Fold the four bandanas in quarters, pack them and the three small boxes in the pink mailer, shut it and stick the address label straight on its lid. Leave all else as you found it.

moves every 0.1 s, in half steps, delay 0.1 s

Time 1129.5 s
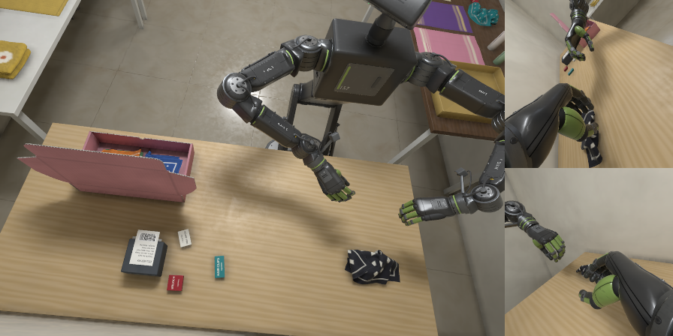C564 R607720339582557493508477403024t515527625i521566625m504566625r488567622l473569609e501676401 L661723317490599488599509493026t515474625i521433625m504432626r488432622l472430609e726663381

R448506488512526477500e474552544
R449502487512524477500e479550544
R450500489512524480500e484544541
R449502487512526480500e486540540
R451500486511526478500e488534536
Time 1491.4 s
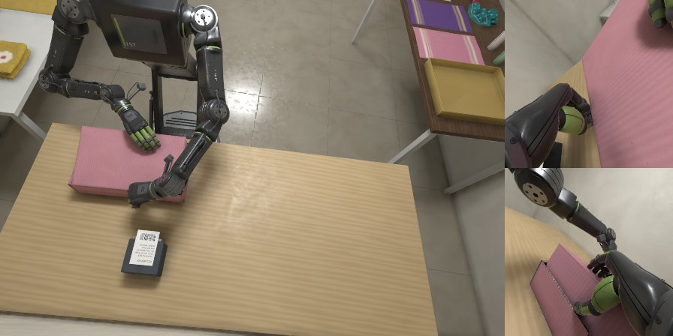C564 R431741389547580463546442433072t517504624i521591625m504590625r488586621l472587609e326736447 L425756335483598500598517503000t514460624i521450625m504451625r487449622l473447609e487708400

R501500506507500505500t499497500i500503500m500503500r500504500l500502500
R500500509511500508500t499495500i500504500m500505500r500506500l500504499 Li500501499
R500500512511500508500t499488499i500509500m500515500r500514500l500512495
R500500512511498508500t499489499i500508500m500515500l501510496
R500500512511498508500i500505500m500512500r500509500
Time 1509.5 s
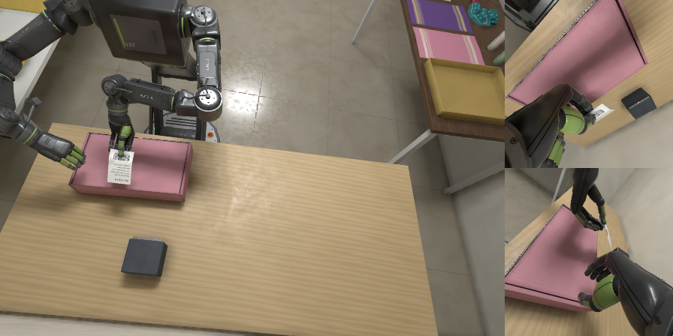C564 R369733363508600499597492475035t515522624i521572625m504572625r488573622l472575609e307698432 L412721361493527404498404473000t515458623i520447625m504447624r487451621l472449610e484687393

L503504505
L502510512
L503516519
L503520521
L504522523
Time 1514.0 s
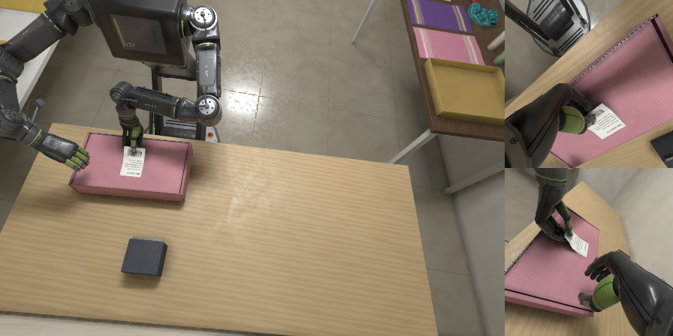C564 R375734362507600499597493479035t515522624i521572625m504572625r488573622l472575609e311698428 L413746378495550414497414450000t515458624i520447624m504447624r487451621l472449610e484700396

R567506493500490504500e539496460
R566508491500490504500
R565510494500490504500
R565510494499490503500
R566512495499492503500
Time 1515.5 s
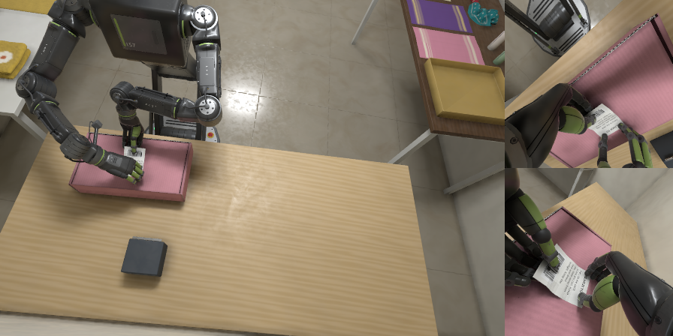C564 R414748357502600501600498491035t515522624i521572625m504572625r488573622l472575609e338704411 L413746378495550414497414450000t515458624i520447624m504447624r487451621l472449610e483700396

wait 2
R501502502
R501504502t499499500
hold
R499506503
Rt499499501
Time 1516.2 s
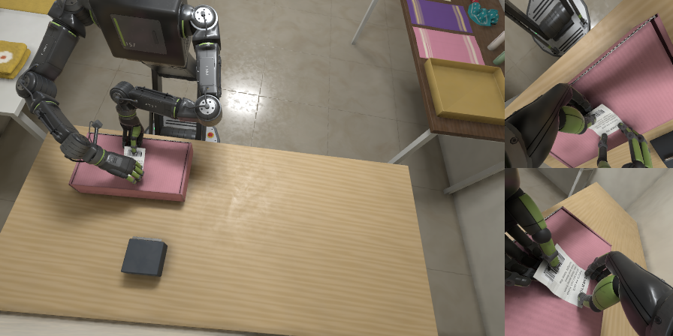C564 R414748357502600501600498491036t515521624i521572625m504572625r488573622l472575609e338704411 L413746378495550414497414450000t515458624i520447624m504447624r487451621l472449610e483700396

hold
hold
R501508502
hold
hold
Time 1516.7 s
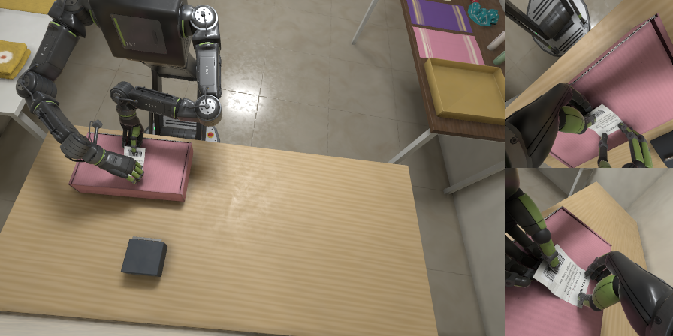C564 R414748357502600501600498490036t516521625i521572625m504572625r488573622l472575609e338704411 L413746378495550414497414450000t515459624i520447624m504447624r487451621l472449610e483700396

R499506503
Rt498499500
hold
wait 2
L501496502t501495499i500503499m500502499
Lt499500500i500501500m500501500
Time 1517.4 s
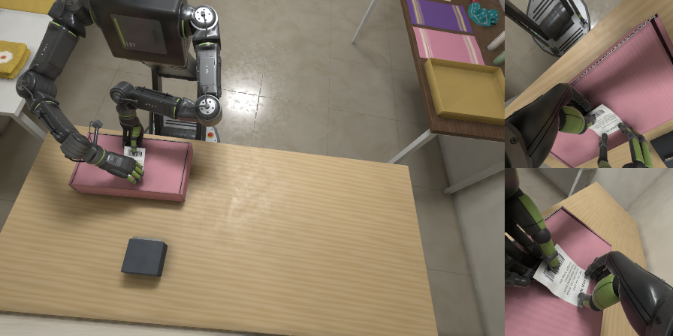C564 R414748357502600501600498490036t515521625i521572625m504572625r488573622l472575609e338704411 L413746378495550414497414450000t515459624i520447624m504447624r487451621l472449610e483700396

L501494502t500502500i500498500m500498500r500498500l500498500
L501494502t500504500i500496500m500496500r500495500l500495500
Rt498498499 Lt500507500i500492500m500493500r500487501l499489500
L502496503t500507500i500491500m500492500r500489500l500489500
Li501492500m500493500
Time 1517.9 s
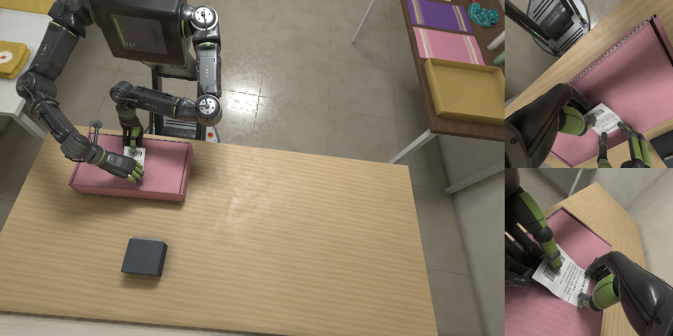C564 R414748357502600501600498490036t515521624i521572625m504572625r488573622l472575609e338704411 L413745377495550414497414450008t515464624i520441625m504441625r487442622l472441610e483699396

Rt498499500 Li501494500m500496500
Rt500502500i500499500 Li501497501m500497501
Rt501507500i500496500m500499500 Li500502501
Rt501509499i500495499m500498500
L500498509i500504500
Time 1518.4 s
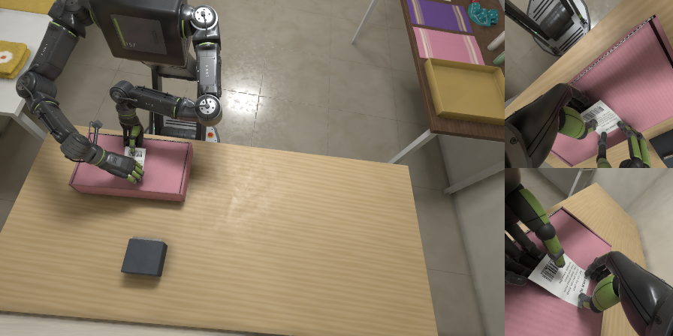C564 R414748357502600500600498490036t514521624i521572625m504572625r488573622l472575609e338704411 L413745378495550414497414450017t515467624i521435626m504437625r487438621l473436609e484699396

Ri500499500 L501498513m500499501
Rt500501500 L502498520
Rt500498501i500503501m500501501 L503498526
Rt500496501 L503496526
Rt500496501 L503496521m500501500
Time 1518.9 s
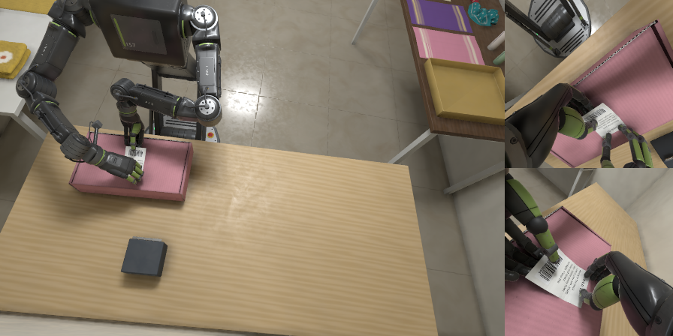C564 R414748357502600500600498491025t515528623i521568625m504570625r488573622l472575609e338704411 L414745382495550414497414450015t515468624i521438626m504436626r487438621l473436609e483700396

Rt500495501i500503500m500502500 L502498520
L503498521m500502499
L503496521
Ri500502501 L503496521
L501498518
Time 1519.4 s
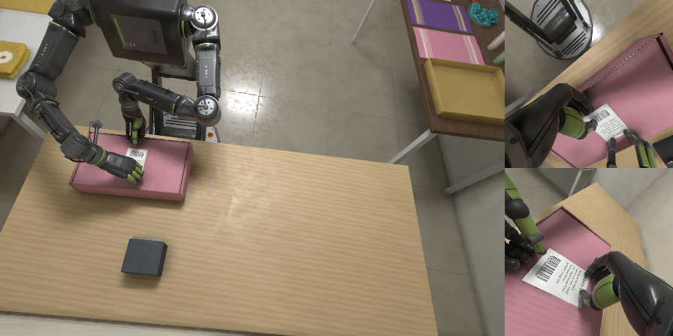C564 R414748357502600501600498491029t516527623i521570625m504571625r488573622l472575609e338704411 L414744387494550414497414450014t515468624i521438626m504438625r487438621l473436609e482701396

Rt499495501 L500498512
Ri500502500 L501498506
hold
hold
hold
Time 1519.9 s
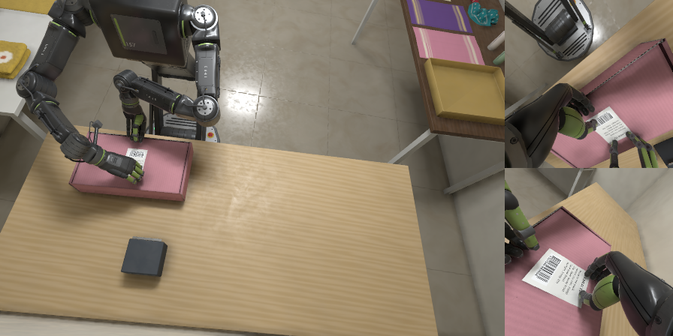C564 R414748357502600501600498490031t515526624i521571625m504572625r488573622l472575609e338704411 L414744389495550414497414450014t515468624i521438626m504438625r487438621l473436609e482701396

hold
hold
L498498501
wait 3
L509482509t500513500i500488499m500488500r501490501l500488500e505476493
L520464516t500523501i500478500m500483501r501482501l500483500e511454487
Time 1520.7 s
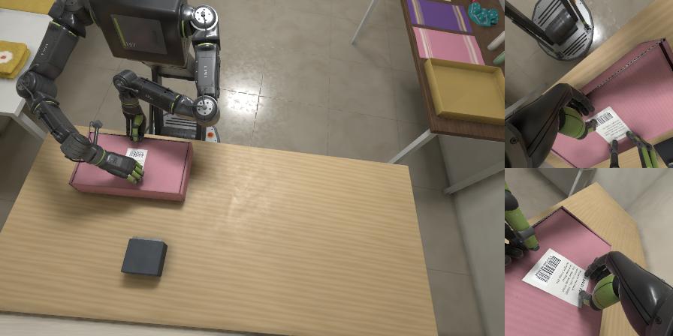C564 R414748357502600501600498490031t515526624i521571625m504572625r488573622l472575609e338704411 L414744389495550414497414450015t515468624i521438626m504438625r487438621l473435610e481701396

L537458514502506499500t500521500m500485500l500484500e533460493
L550462507505510497500i500488500m500487500r500488500l501491500e555468499
L559466499508514498500r499492499l500494500e575470507
L563468495508516498500l500496499e586474514
L570472493510518497500m500499500
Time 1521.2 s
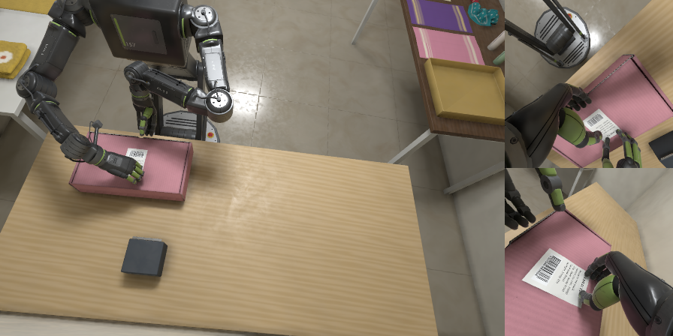C564 R414748357502600501600498490031t515526624i521571625m504572625r488573622l472575609e338704411 L428733391486555417491416446060t515491624i521416625m504416625r487416621l473414610e498690396

L574476493510518497500
L583478493508518498500l500499500
L587482493508518498500
L594486491508518498500
L595490490508516498500e604490589
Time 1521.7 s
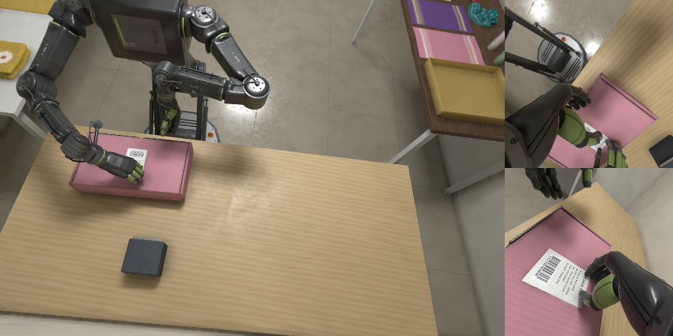C564 R414748357502600501600498490031t515525624i521571625m504572625r488573622l472575609e338704411 L448728389474561425480421442060t515491624i521416625m504416625r487415621l473413609e521684407

L581494494508514498500e579494580
L555496497505510497500
L529496498
L506498499500502500500
L497498499500500500500
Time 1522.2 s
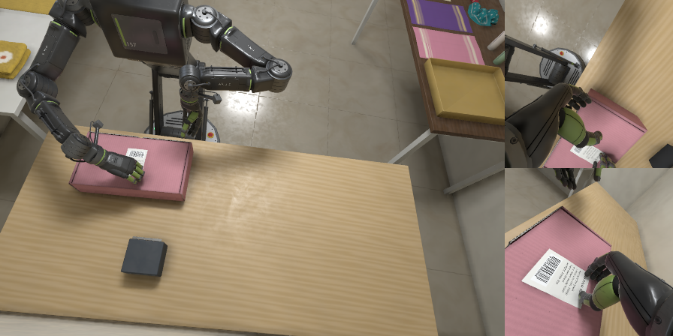C564 R414748357502600501600498490032t515525624i521571625m504572625r488573622l472575609e338704411 L464727388468564431474424441060t515491624i521416625m504416625r487415621l473413609e540682425

hold
R497504504
R495496512499500498500
R497488523 L497498504
R497486531 L497498504
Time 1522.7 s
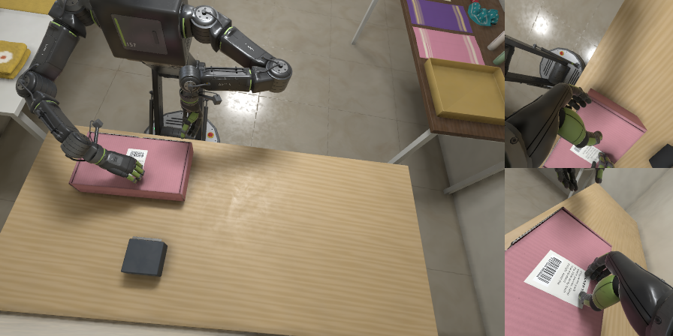C564 R414747360502600500600498490034t514523624i521572625m504572625r488573622l472575609e336705412 L464727388468565431474424441060t515491624i521416625m504416625r487415621l473413609e540682424

R498492538t501499500i500501500
R498502533
R500504521499498498500t500499500
R499502507
R499498503500500500500
